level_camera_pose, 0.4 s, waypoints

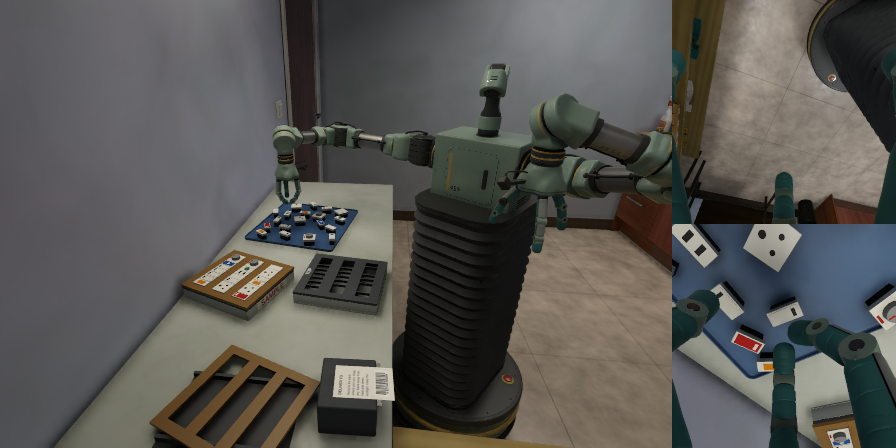R -191 526 1336, 1 100 0, 24 0 -97, 40, tips 0 -60 147, 10 6 147, -10 6 147. L 423 363 730, 0 100 0, -69 0 72, 142, tips 0 82 147, 71 -41 147, -71 -41 147. Base. Camera 658, -1 43 90, 100 1 0
R452631584501600500524500403040t500500500i500500500m500500500 L606591432500600500431500572142t500500500i500500500m500500500 B500500500

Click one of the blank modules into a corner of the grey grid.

R432643612500600500509500400040
